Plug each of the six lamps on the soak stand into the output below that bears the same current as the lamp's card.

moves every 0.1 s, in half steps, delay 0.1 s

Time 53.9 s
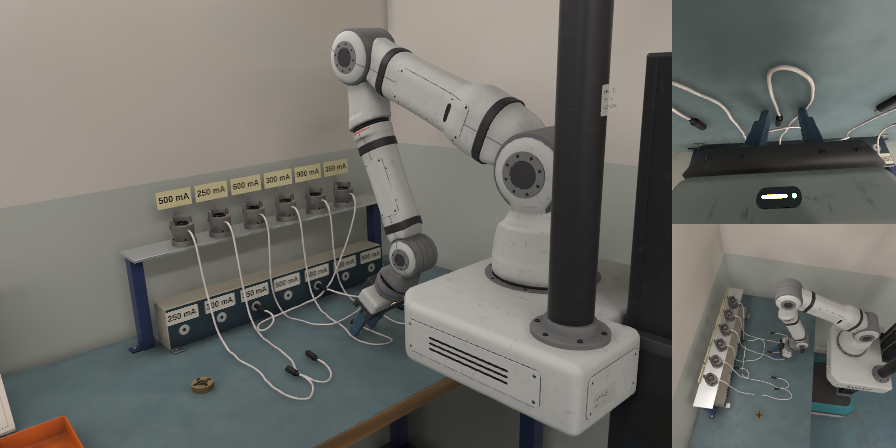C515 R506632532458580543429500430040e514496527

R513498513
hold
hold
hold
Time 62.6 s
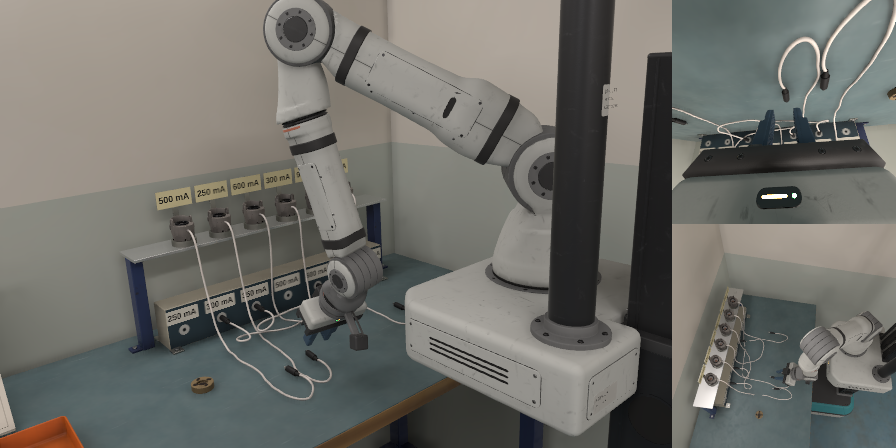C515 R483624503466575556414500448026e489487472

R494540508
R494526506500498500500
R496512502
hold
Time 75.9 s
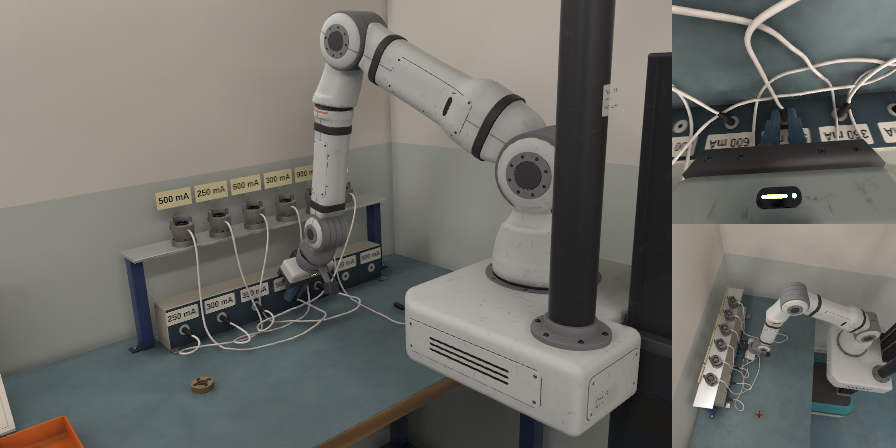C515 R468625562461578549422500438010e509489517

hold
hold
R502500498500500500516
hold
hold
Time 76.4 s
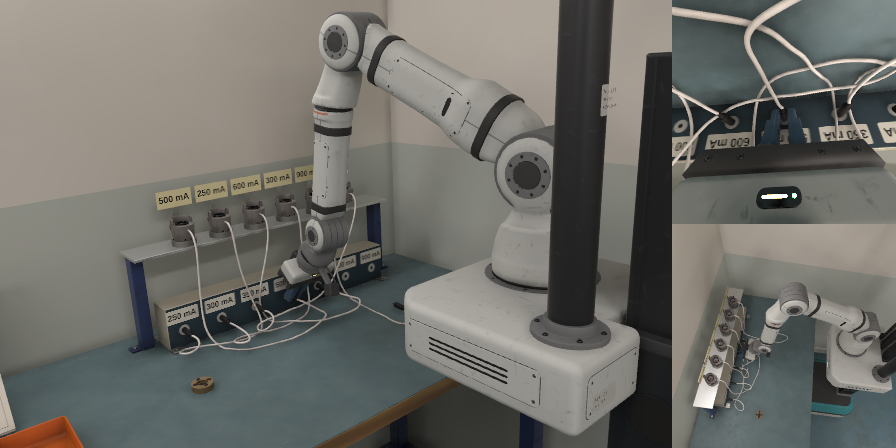C515 R468625562460577550422500438010e509490517

hold
R500498500
hold
R504490494
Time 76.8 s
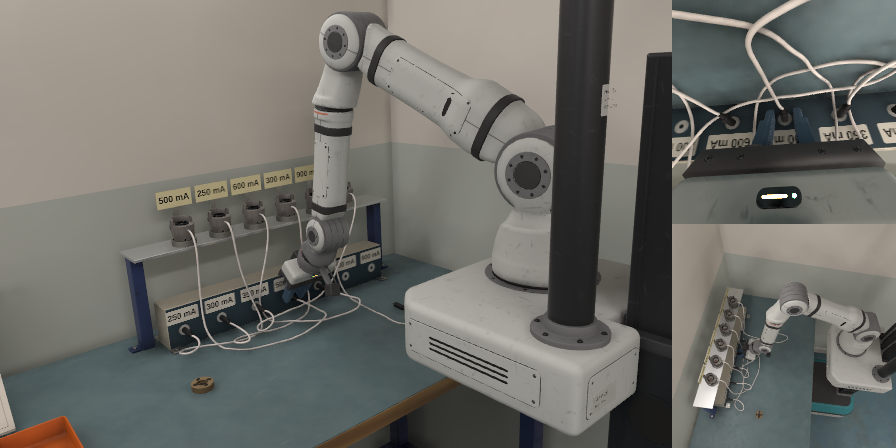C515 R468625562460577550422500438026e509490517

R513474487
R533460478500502500500
R560454474
R583466479500502500500
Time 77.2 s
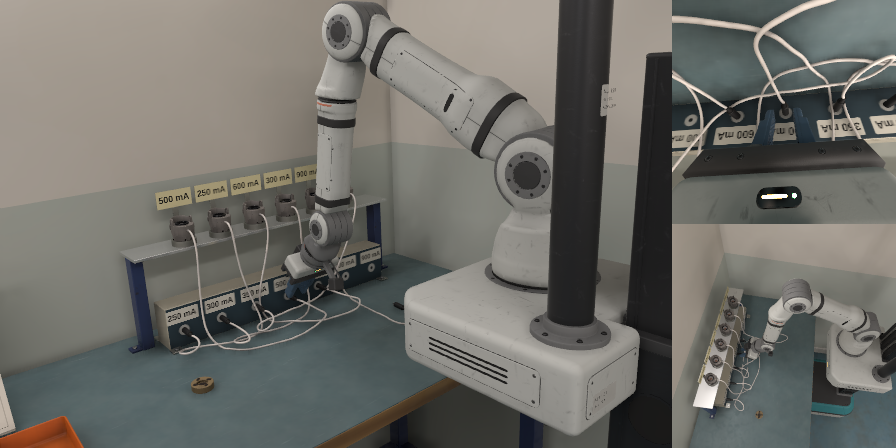C515 R472620559460577550421500438026e511484515

R599488488500504500500
R607504495500506500500
R608510497500506500500
R610512497500506500500
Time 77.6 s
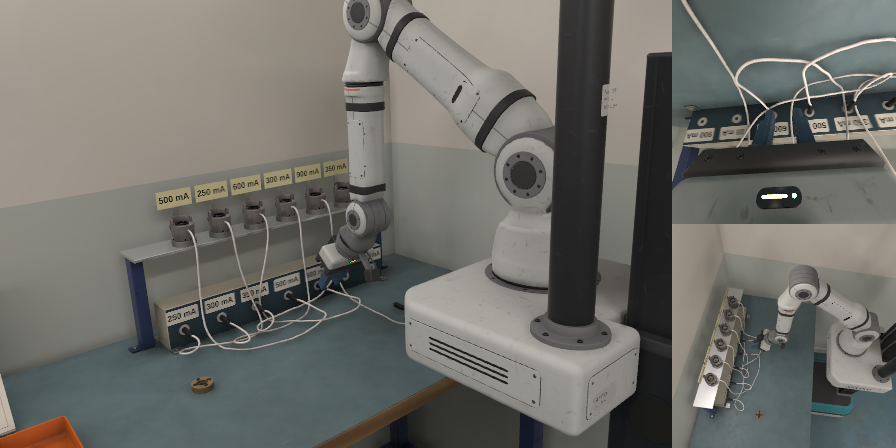C515 R495616556462577551419500441026e524479522

R610512497500506500500
R606510499500506500500
R602510498
R588508498500504500500
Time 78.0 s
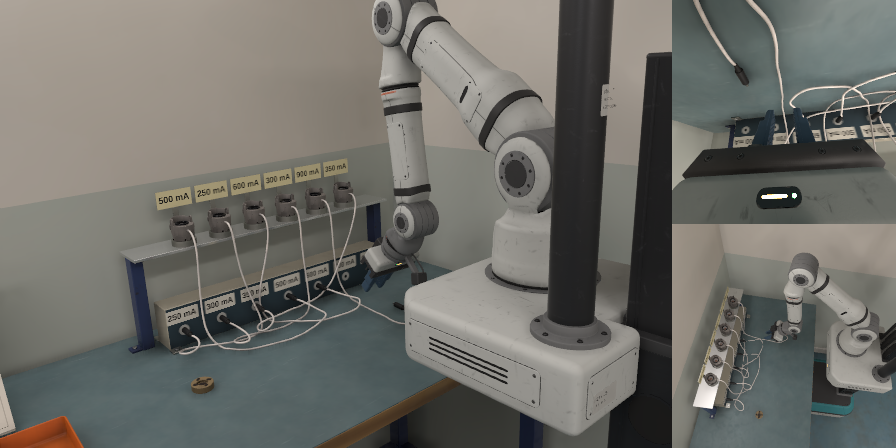C515 R516618556464577553417500444026e535481530

R564506498
R536504498500502498500
R514502499500502498500
hold
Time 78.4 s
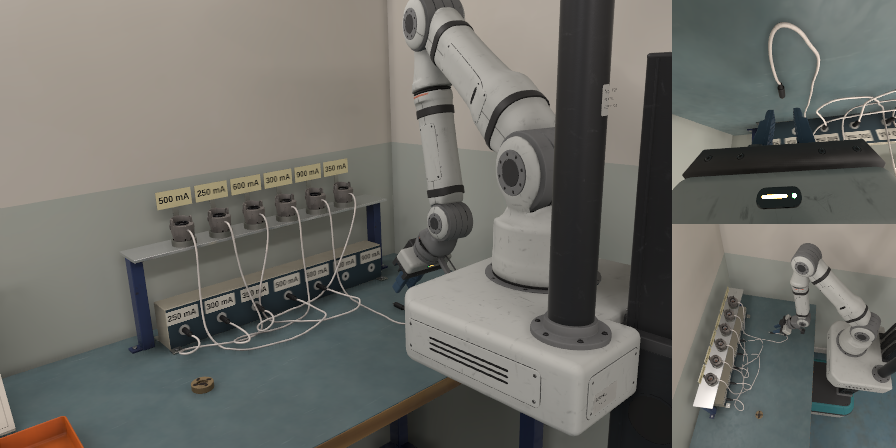C515 R531620555465577553416500445026e547483537

hold
hold
R498514504
R496530508
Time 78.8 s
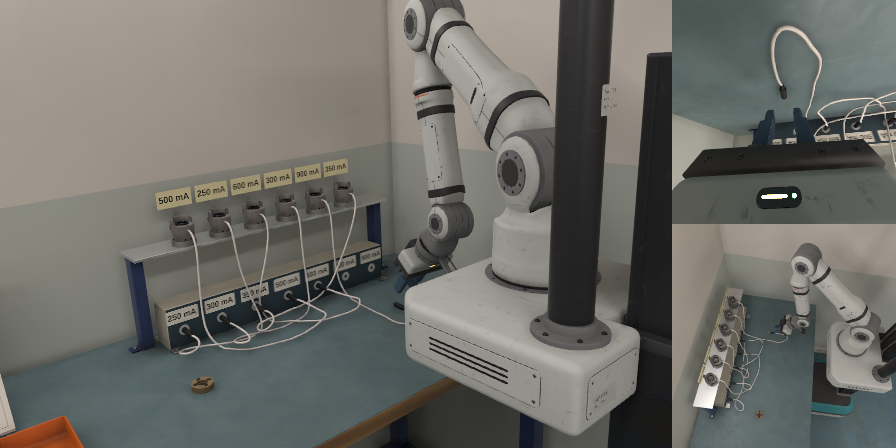C515 R531620555465577554416500446026e547483537

R491542511500498500500
R491548511
R493540510
R496526506
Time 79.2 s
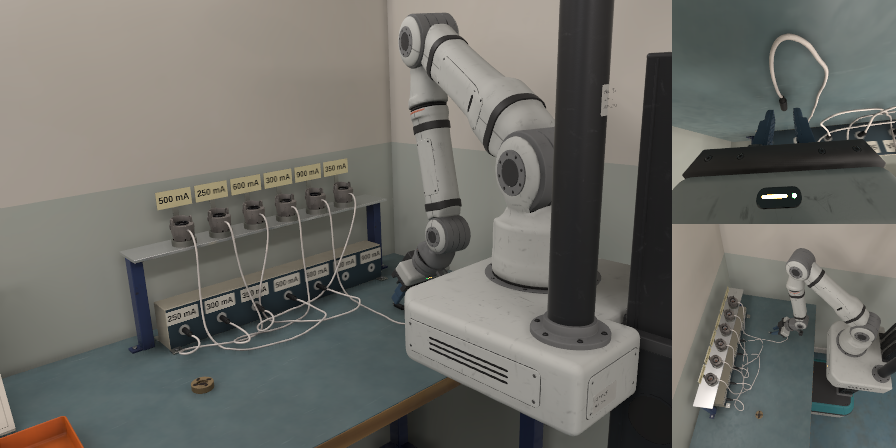C515 R529629557465577553416500445026e545492542

R498512502
R500504500
hold
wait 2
R500500500500498500474
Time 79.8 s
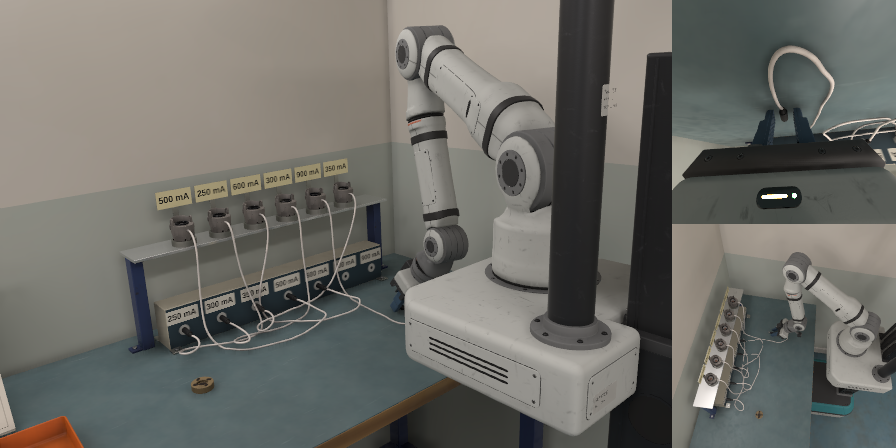C515 R529632558465577553416500445026e544496544

hold
R500500500500500500500
hold
hold
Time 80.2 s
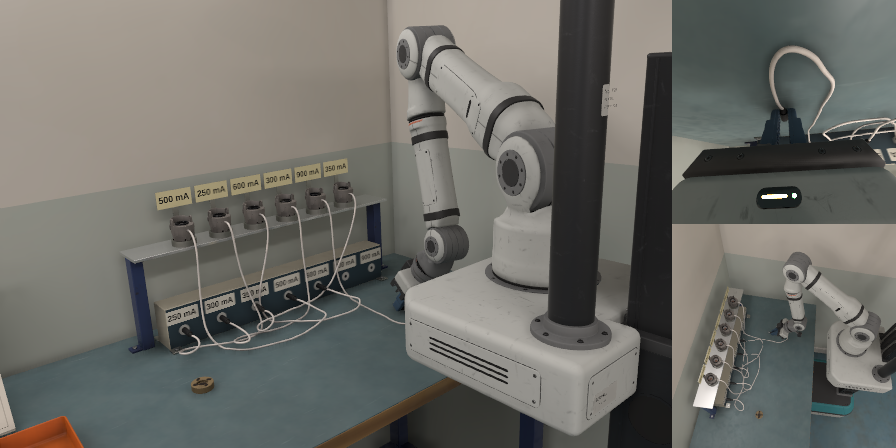C515 R529632558465577553417500445010e544496544

hold
R500496500
R500480502
R499460508
R501440522
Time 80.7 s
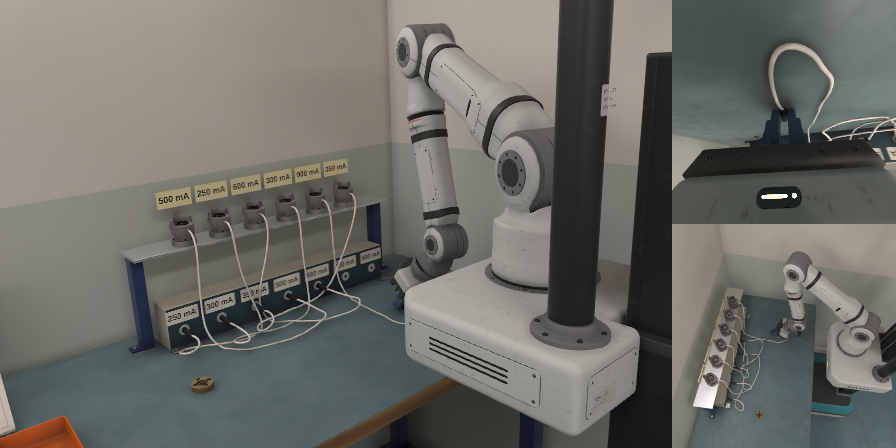C515 R529631558465577553417500444010e544494543

R500432538
R498448564500496500500
R494472588500492500500
R494492602500490502500
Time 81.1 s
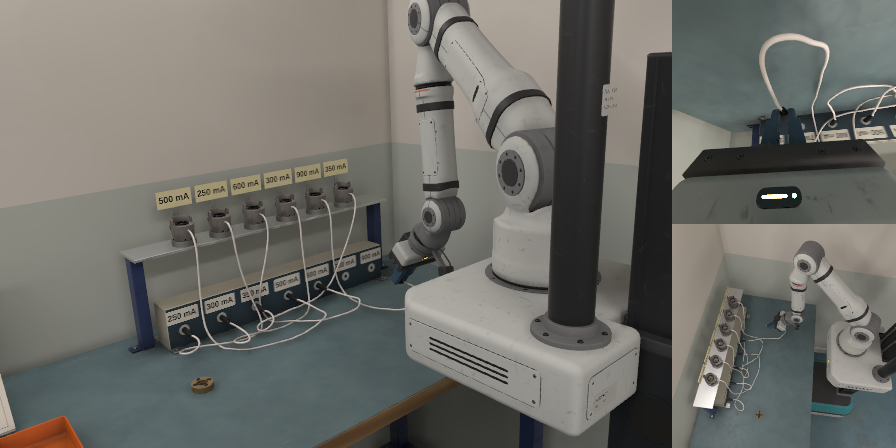C515 R528618567464577553417500443010e550480536

R490504602502492502500
R482520591502494500500
R475534579
R476536557500498500500
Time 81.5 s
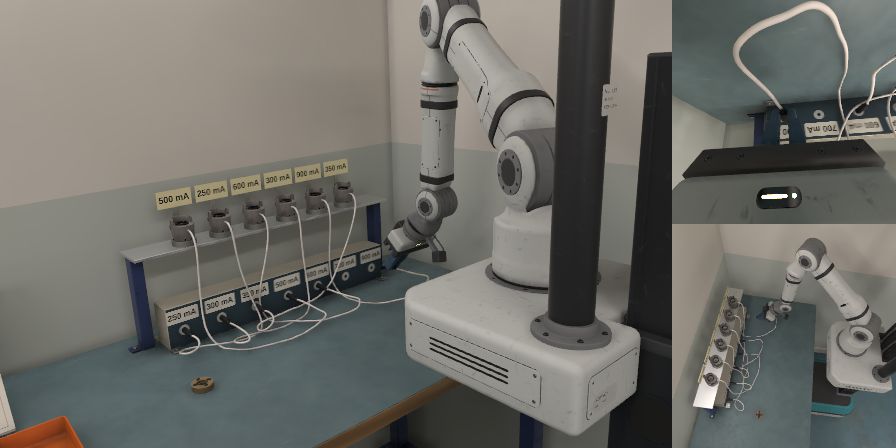C515 R526619588460577551421500438010e554483540

R482528533
R491514511
R496504502
hold
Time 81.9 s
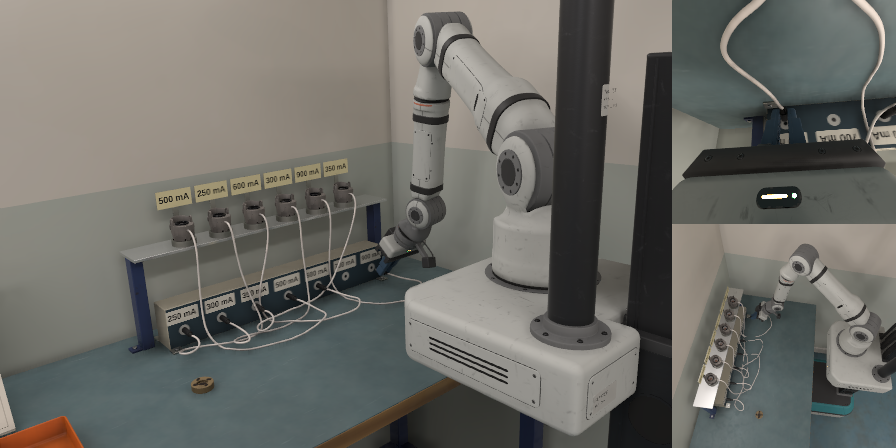C515 R522625597460577550422500438010e552490544

hold
R496498506
R491496513
R487496515
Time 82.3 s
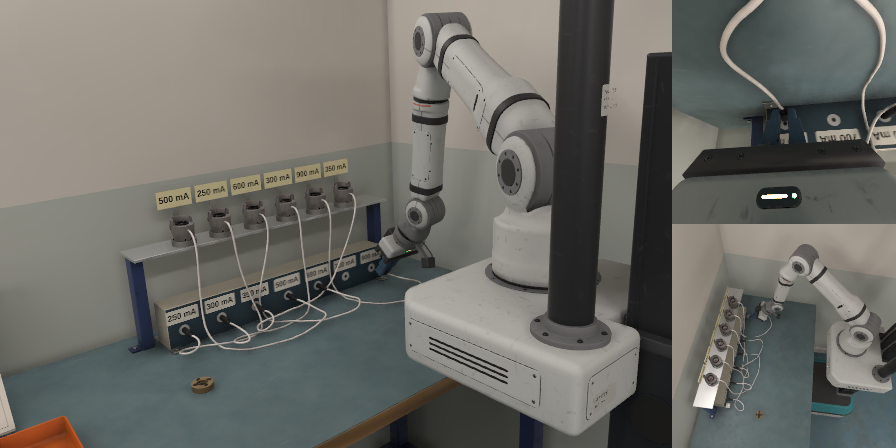C515 R521625598460577550422500438010e552491544

R487498515
R487500515
R487500517
R483500521
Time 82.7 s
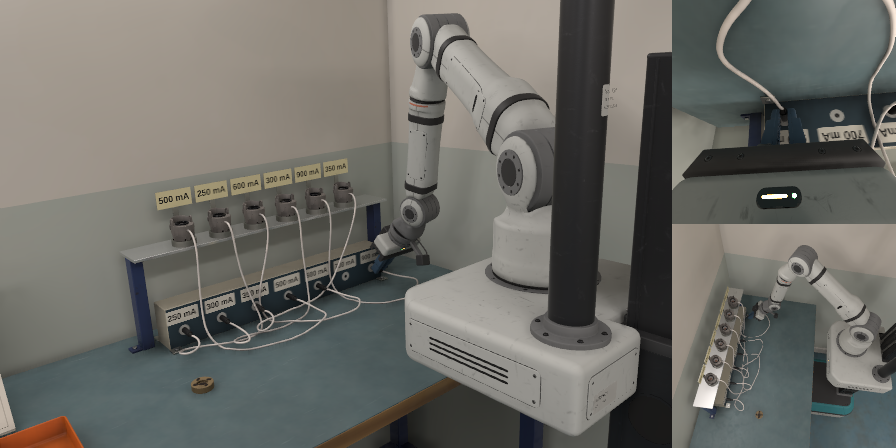C515 R519625600460577550422500438010e550491544

R481498523
R485498519
hold
hold
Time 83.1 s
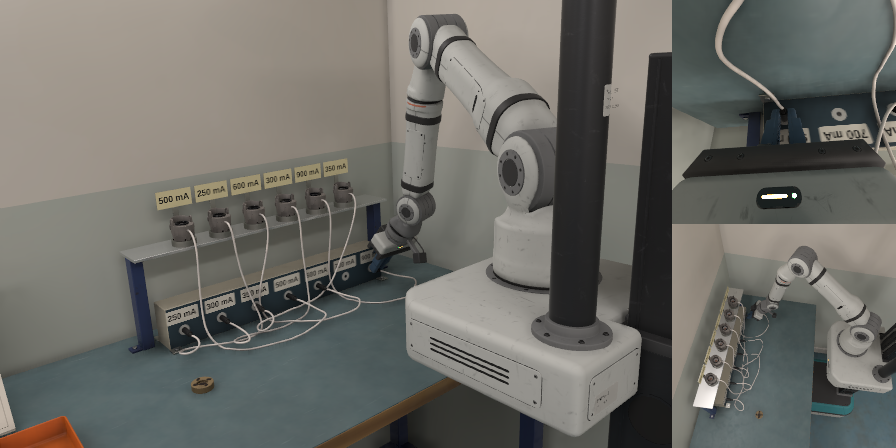C515 R518625602461578549422500438010e550491544

R494498508
R500498498
R502498496
hold
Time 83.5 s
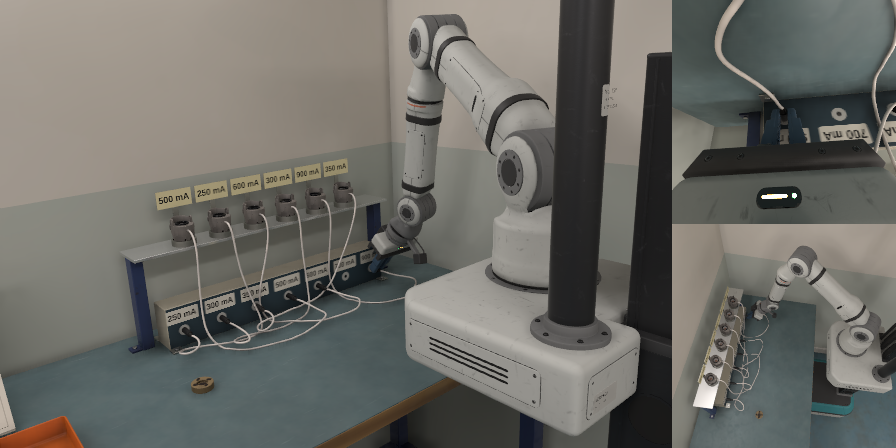C515 R518625602460577550422500438010e550491544

hold
R500498498
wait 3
R500500500
hold
hold
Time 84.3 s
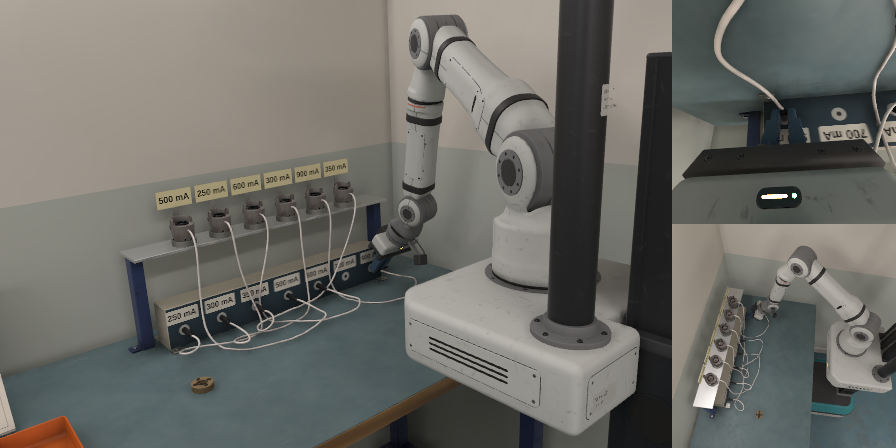C515 R518625602460577550422500438010e550491544

hold
R500500500500500500530
hold
hold
hold
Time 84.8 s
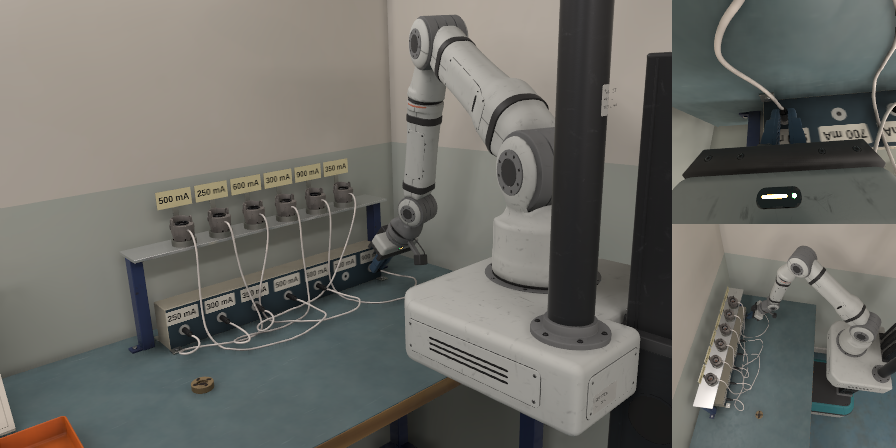C515 R518625602460577550422500438020e550491544

hold
hold
hold
hold
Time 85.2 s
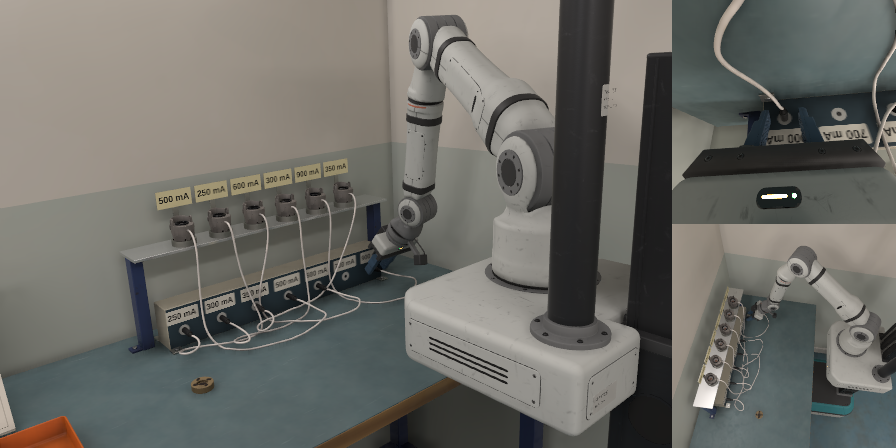C515 R518625602460577550422500438040e550492544

R502496496
R509482489
R515466479
R526450468
R535442456
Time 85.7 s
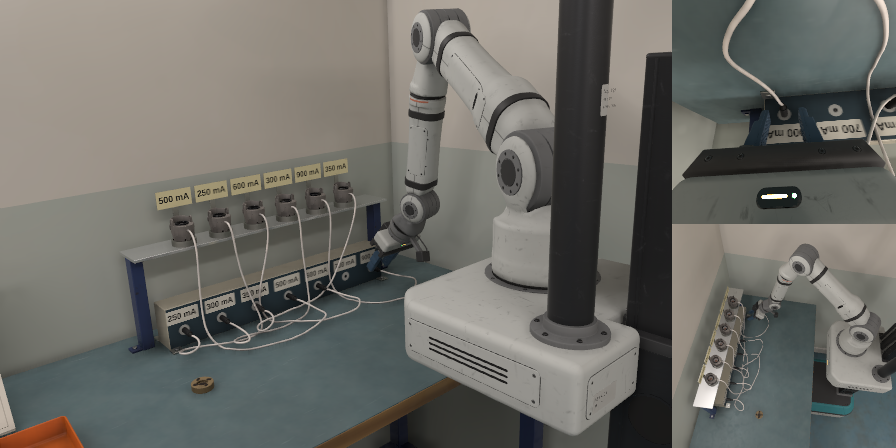C515 R520621599460576550422500438040e551488542

R541438446
R546440443
R548444439
R550448437
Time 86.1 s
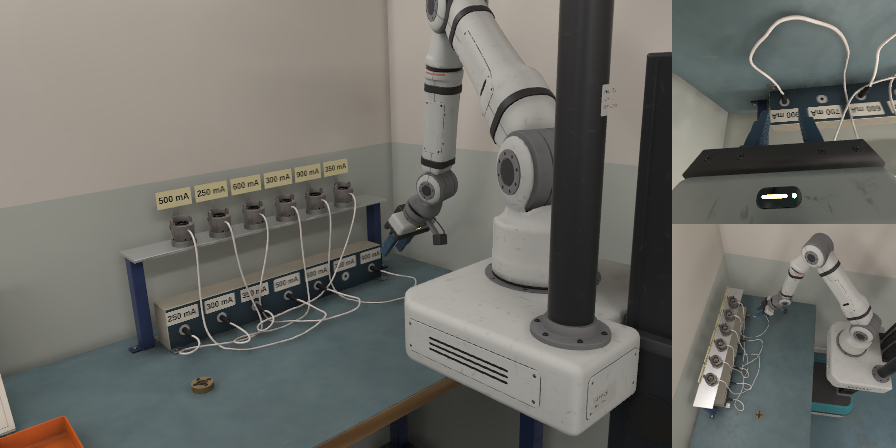C515 R529608588460576551422500438040e558474533

R548452439
R541458446
R531468460
R520480475
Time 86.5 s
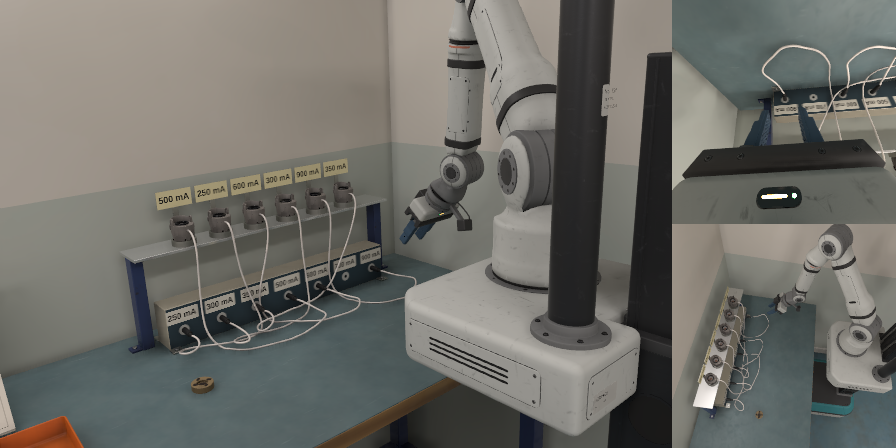C515 R539597575460576551422500438040e566462523

R511490489
hold
hold
hold
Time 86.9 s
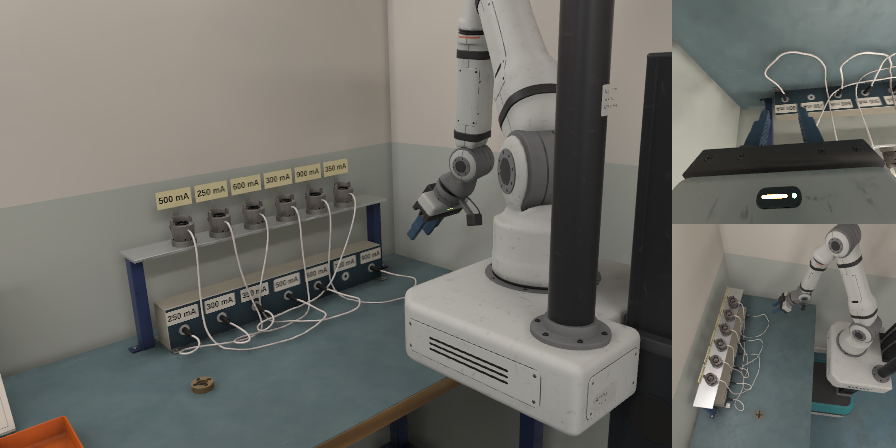C515 R542595572460577550422500438040e568459520

hold
hold
hold
hold
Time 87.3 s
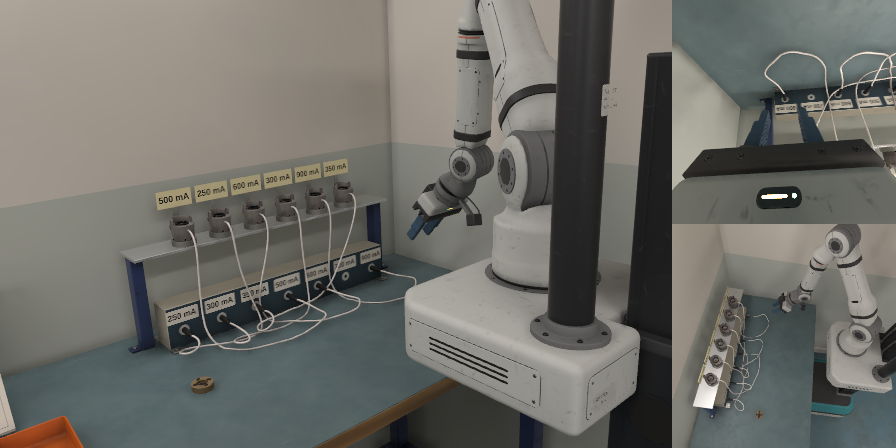C515 R542595572460577550422500438040e568459520

hold
hold
hold
hold
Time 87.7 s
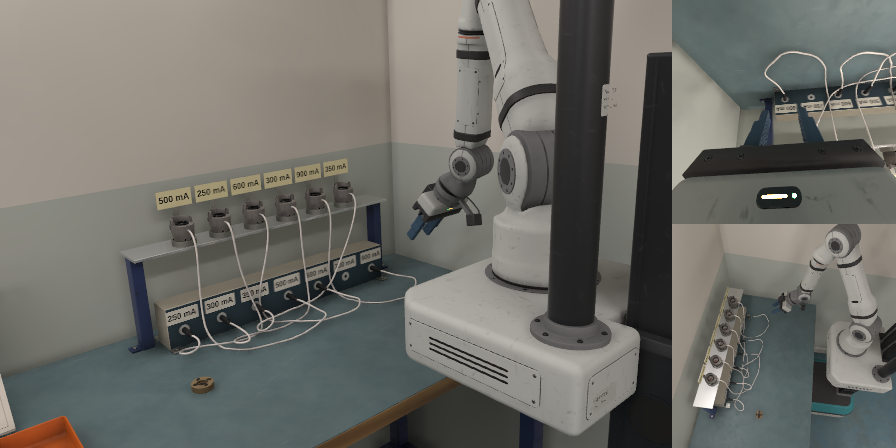C515 R542595572460577550422500438040e568459520

done
